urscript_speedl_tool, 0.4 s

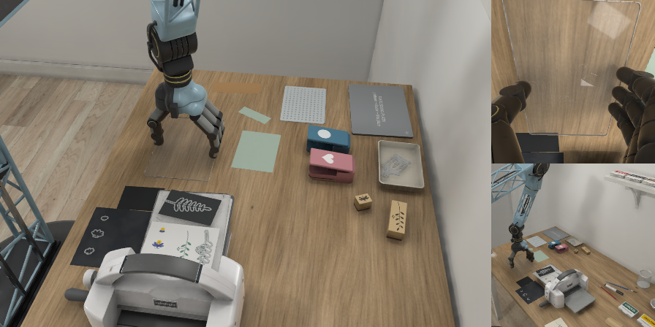R -154 756 851, 1 100 0, 99 -1 -14, 119, tips 0 -74 177, 30 68 179, 0 69 178, -30 69 178. Camera 1557, -1 70 71, 100 1 0

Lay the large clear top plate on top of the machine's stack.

speedl(in_tool([0.002, 0.000, -0.003, 0.00, 0.00, 0.00]), a=5)
rq_move(81)
set_thumb([0.000, 0.000, 0.000])
set_index([0.000, 0.000, 0.000])
set_middle([0.000, 0.000, 0.000])
set_ring([0.000, 0.000, 0.000])
